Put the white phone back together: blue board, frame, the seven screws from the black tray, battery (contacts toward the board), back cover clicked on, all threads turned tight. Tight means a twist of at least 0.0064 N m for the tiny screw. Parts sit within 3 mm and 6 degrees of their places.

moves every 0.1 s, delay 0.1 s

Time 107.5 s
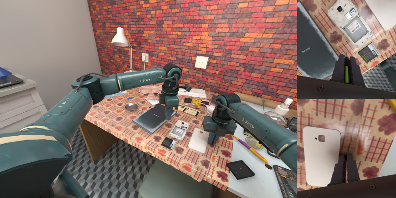C530 R573613347501600503598500481006e581557270 L524593364500600500507500400010e452546344 E535530

hold
hold
R500490501501499500500 L509507496
R497480502504497502500 L517513493
R490476507514490508500 L517515493
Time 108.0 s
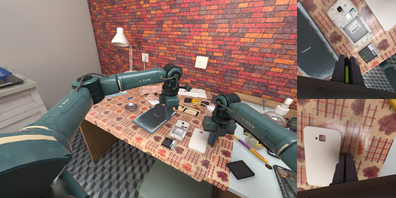C530 R573612347500600503598500481001e582557270 L525594363500600500507500400010e453546344 E535530

R483479511523483513500 L510513495
R479482513528479514500 L505509497
R476485514530478513500
R475489515532479511500
R474492514534481509500
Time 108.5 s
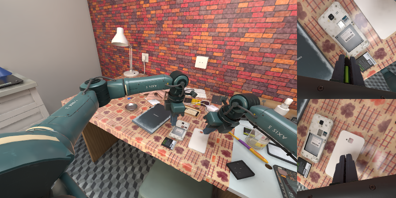C530 R563601353473587542596521519001e599566257 L530599361500600500507500400010e457549344 E535530

R473494514535483508500
R473496513536485507500
R475499513536487505500
R478502512533490503500
R483508511521494502500
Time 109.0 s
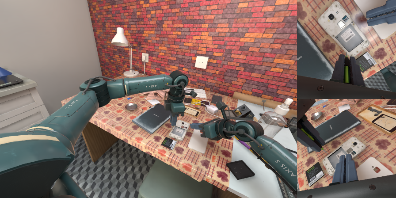C530 R551599359450549572585509552001e599581248 L530599361500600500507500400010e457549344 E535530

R489514509
R495510505502500500500
R498505501
L500500500
hold
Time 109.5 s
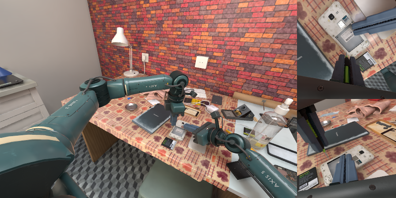C530 R546603363446534577582500557001e593589247 L530599361500600500507500400010e457549344 E535530

L500501500
L499504501
L498507501
L498508501
L500507500
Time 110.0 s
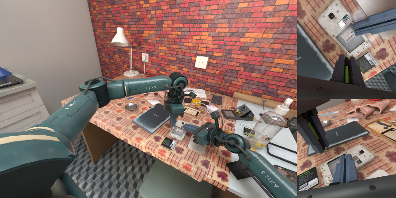C530 R546603363446534577582500557001e593589247 L529601361500600500507500400010e457549344 E535530

L501506500
L500506500
hold
hold
R500501501 L500502500
L500499500500499500500
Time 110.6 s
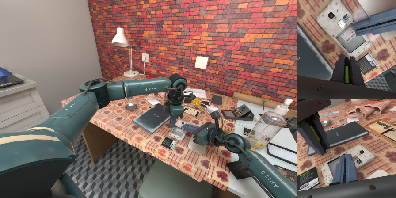C530 R546603363446534577582500557001e593589248 L530602362500600500507500400010e457550344 E535530

L500498500500494500500
L500498500500489500500
L501499500500486500500
L501500500500487500500
L500504500500491500500
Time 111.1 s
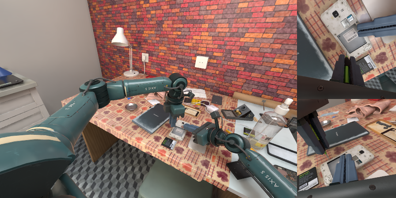C530 R546603363446534577582500557001e593589248 L530602361500600500523500403010e457550344 E535530

L500507500
L500506500
hold
hold
R491502512
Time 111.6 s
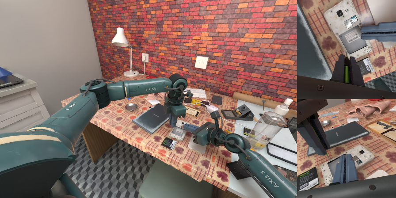C530 R546603363446534577582500557001e593589248 L530602362500600500528500404010e457550344 E535530

R483504524
R480505526
R485506521499500500500
R491506513
R495507507
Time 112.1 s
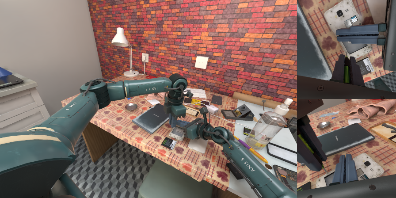C530 R539605373446535577582500558001e584587256 L530602362500600500528500404010e457550344 E535530

R499507503
R500506501
R501504500
hold
hold
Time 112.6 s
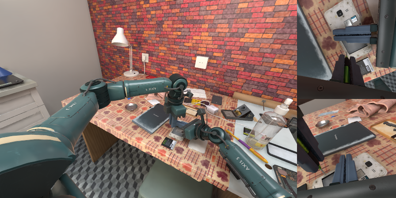C530 R538607374446535577582500557001e581587258 L530602362500600500528500404010e457550344 E535530

hold
hold
R500501501
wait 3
R500503501
R499505501501499501500
R499504500
hold
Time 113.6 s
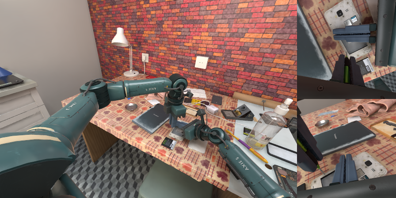C530 R538608374445533577581500558001e580588258 L530602362500600500528500404010e457550344 E535530

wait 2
R500501500
R500500500
R499499501
hold
R499500501 L499506500
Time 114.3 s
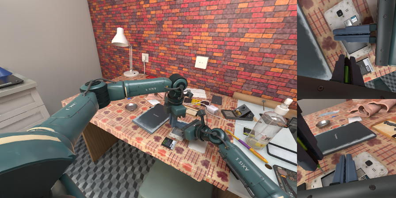C530 R538608374445533577581500558001e580587258 L530602362500600500528500404010e457550344 E535530

hold
hold
R500501501499500499500
R500502501499501499500
R500502501
R500502501
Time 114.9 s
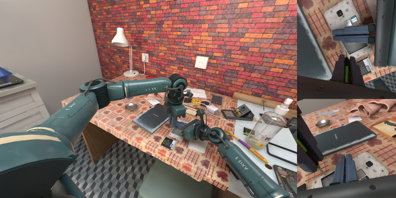C530 R537608374446535577582500558001e580587258 L530602362500600500528500404010e457550344 E535530

R499501502
hold
R500502501
R500502500
hold
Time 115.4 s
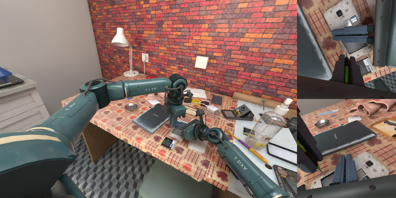C530 R537609375446535577582500557002e580587258 L530602362500600501528500404010e457550344 E535530

hold
R500501500500500500511
hold
hold
hold
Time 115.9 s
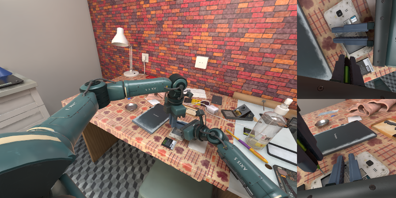C530 R537609374446534577582500557012e580587258 L530602362500600501528500404010e457550344 E535530

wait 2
R505495495 L499501500
R510489488500499500506 L499495500
R518485477500499499500 L500491500
R523487469499498497500 L501490501500497500500
R522492471498497491500 L502495503499479500500
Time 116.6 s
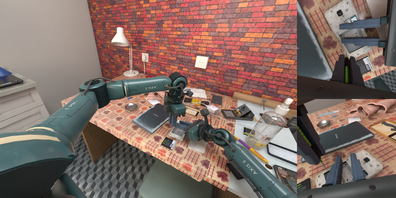C530 R542605367446535576581499558018e591587251 L530600362500600500528500404010e457549344 E535530

R516497479498495485500e522490489 L503498505499460500500
R513499484497493483500 L504500506500449500500
R513501484497493483500 L505500507500446500500
R514501484497492482500 L505500507500444500500
R513501484496491483500 L505500507500444500500
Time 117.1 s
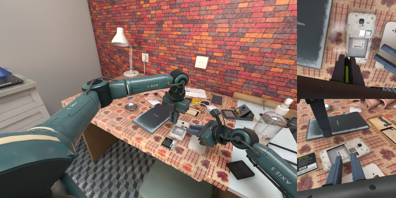C530 R551603357451552569573481566018e601581247 L532599364500600500587500451010e460550344 E535530

R514500484496491483500 L505501507500444500500
R514501483496491484500 L505501507499444500500
R514501483496490484500 L505500507499445500500
R514500483495489484500 L505500507500445500500
R514500483495489485500 L505501507500445500500
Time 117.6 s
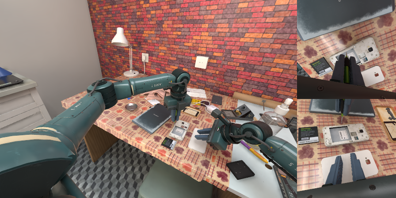C530 R558604348458571557552467579018e607572246 L534599368500600499588500548010e464550343 E535530

R514500483495489486500 L504501507500445500500
R514500483494488486500 L504500507499444500500
R514500483494488486500 L505500507499446500500
R514500483494488486500 L504502506500454500500
R514500483494487487500 L503504504500466501500
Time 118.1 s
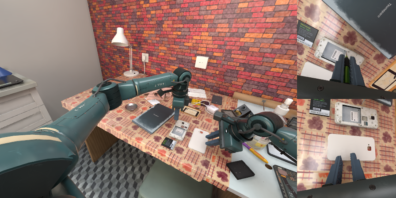C530 R565603340467584543528465589018e610565246 L536599371500600499519501598010e467551343 E535530

R514498483493487487500 L501503502500481500500
R515499482493487488500 L500502501500493500500
R514499483493486489500
R515499483492486489500
R515499483491486489500
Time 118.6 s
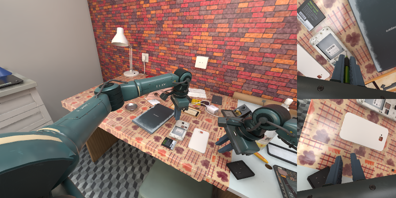C530 R573603330480595525495474596018e611557247 L537601373500600500486500599010e469552343 E535530

R514498482491486490500
R514500483491486491500
R514501484491486491500
R512504485491486492500
R510508487492488493500
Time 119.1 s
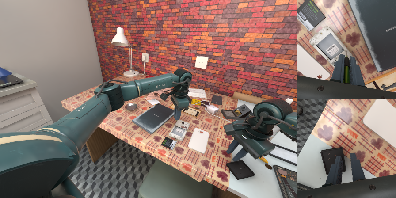C530 R579603322492599507470491595018e611553248 L537601373500600500486500599010e469552343 E535530

R507515491495493496500
R504518495
R502513497
R501505499500500500500
hold
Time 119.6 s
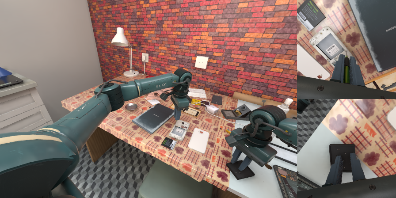C530 R583609317498600499459500591018e611555248 L537601373500600500487500599010e469552343 E535530

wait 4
R499499500
hold
hold
hold
R498502499500499500489 L501501499
R497504497500498500500 L501502499
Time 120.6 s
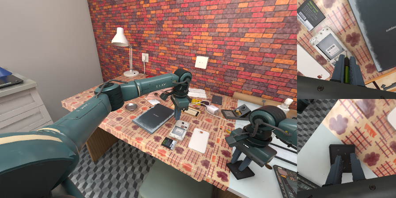C530 R582609317498600499459500591018e611554248 L537601373500600500486500599010e469552343 E535530

R498504497500498500500 L501504499
R499503499 L500505500
R500504500 L500504500
R500505500 L500502501
R500505500
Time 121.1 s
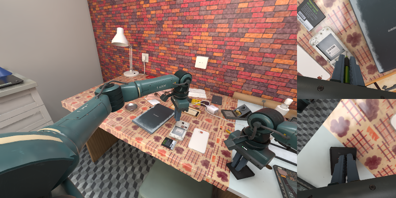C530 R582611317498600499457500590005e611556248 L537602372500600500487500599010e469552343 E535530

R500504500
R500503500
hold
hold
R500501500500500500497
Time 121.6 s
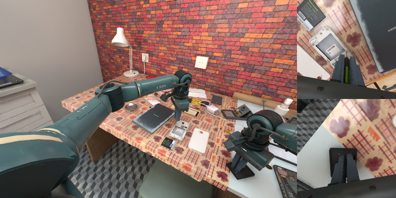C530 R582612317498600499457500590005e611556248 L537602373500600500487500599010e469552343 E535530

hold
hold
hold
hold
R501501500499500500508
hold
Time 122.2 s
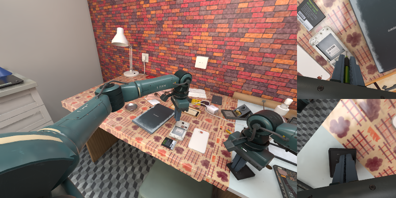C530 R582612317498600500457500590002e611556247 L537602373500600500487500599010e469552343 E535530

hold
hold
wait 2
R499490501
R498479501500502500500 L499501502
R494481502500508500500 L499502502
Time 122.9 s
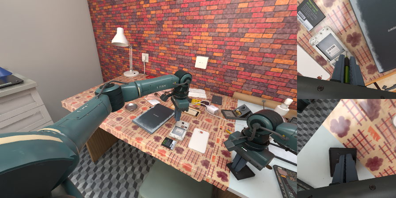C530 R582611317498600499457500590002e611555248 L537602373500600500487500599010e469552343 E535530

R492492503500515500500 L500502501
R490499504500519499500
R489500504500520499500 L500502500
R489501503500520500500
R489501503501519500500
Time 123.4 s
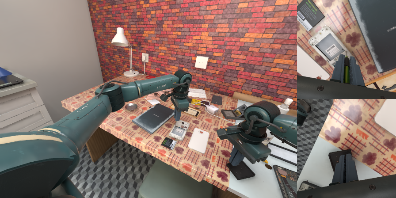C530 R577606318499600499481501598002e609553250 L537602373500600500487500599010e469552343 E535530

R489501504501519500500
R488500504500520500500
R489500504500520500500
R489501504500519500500
R489501503500519500500
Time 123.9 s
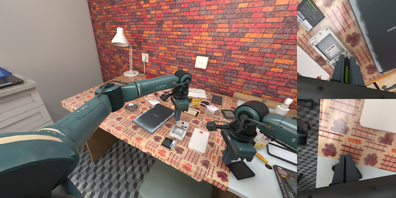C530 R572606320499600500517500599002e607554253 L537602373500600500487500599010e469552343 E535530

R488500503500520500500
R489500504500520500500
R489501504500520500500
R489501503501519500500
R489500503501519500500
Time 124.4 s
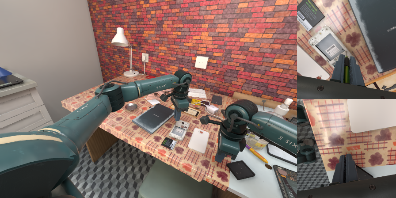C530 R565607322499600500554500584002e603555257 L537602373500600500487500599010e469552343 E535530

R489500504500519500500
R489502504500519500500
R490506503500518500500
R491509502500515500500
R495513501500509500500
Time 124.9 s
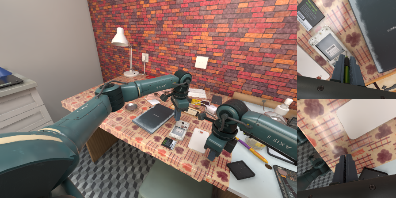C530 R559608323499600501578500562002e600557259 L537602373500600500487500599010e469552343 E535530

R499515501
R500513500
R500508500
hold
hold
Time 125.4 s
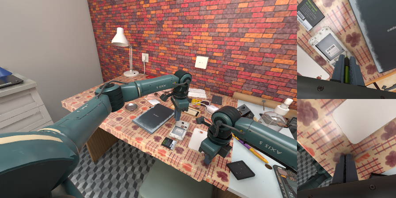C530 R559613324499600501582500558002e599559259 L537602373500600500487500599010e469553343 E535530

hold
R500502500500500500510 L500503500
R500501500500500500507 L500504500500504500500
R500498500 L500504500500523500500
R499494499500500500506 L500504500500544500500
R500491500 L500504500500556500500
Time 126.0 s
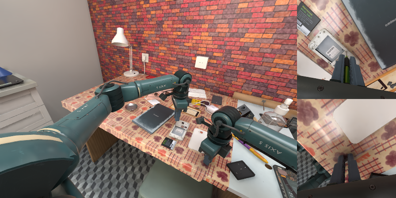C530 R559612323499600501582500558012e599559259 L537602373500600500518500598010e469552343 E535530

R500492501 L500503500500558500500
R501496501 L500503500500559500500
L500503500501559500500
L500503501501559500500
R500500500 L500503501500559500500
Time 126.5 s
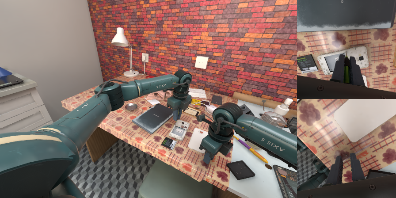C530 R559610324499600501582500558018e599558259 L537602373500600500594500534010e469551343 E535530

L500503501500559500500
L500503500501559500500
L500503500501559499500
L500503501500559499500
L500503501500559500500
